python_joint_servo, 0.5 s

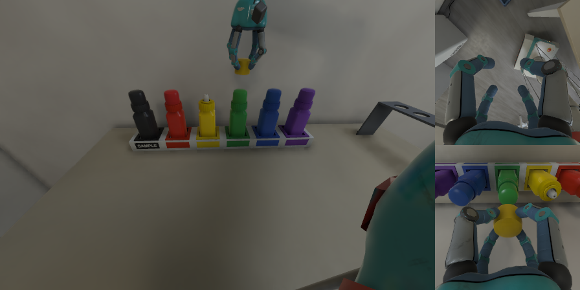R joints 59 76 -51 105 85 -92 32, 460 -391 266, 9 -6 -99, 98 16 8, 37, tips 0 -24 122, 25 0 122, 0 26 122, -25 0 122. L joints 31 113 -40 132 -78 70 5, 279 439 249, -3 0 -100, 86 -51 -2, 54, tips 0 34 123, 34 0 123, 0 -33 123, -34 0 123. Torso joints 490. Base. Head -38 38. Camera 144 -53 336, 62 -49 -62, -62 -79 0
right.servo_j([1.038, 1.334, -0.884, 1.835, 1.485, -1.605, 0.558])
right.gripper.move(0.037)
right.move_thumb(0.000, -0.024, 0.122)
right.move_index(0.025, 0.000, 0.122)
right.move_middle(0.000, 0.026, 0.122)
right.move_ring(-0.025, 0.000, 0.122)
left.servo_j([0.532, 1.969, -0.700, 2.311, -1.365, 1.218, 0.087])
left.gripper.move(0.054)
left.move_thumb(0.000, 0.034, 0.123)
left.move_index(0.034, 0.000, 0.123)
left.move_middle(0.000, -0.033, 0.123)
left.move_ring(-0.034, 0.000, 0.123)
torso.move(0.490)
base.move(0.000, 0.000, 0.000)
head.move(-0.664, 0.664)

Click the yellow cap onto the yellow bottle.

right.servo_j([1.133, 1.000, -0.976, 1.638, 1.339, -1.625, 0.663])
right.gripper.move(0.022)
right.move_thumb(0.000, 0.001, 0.107)
right.move_index(-0.010, 0.000, 0.099)
right.move_middle(0.000, -0.010, 0.099)
right.move_ring(0.010, 0.000, 0.099)
left.servo_j([0.533, 1.969, -0.699, 2.313, -1.365, 1.219, 0.089])
left.move_thumb(0.000, 0.035, 0.123)
head.move(-0.662, 0.664)
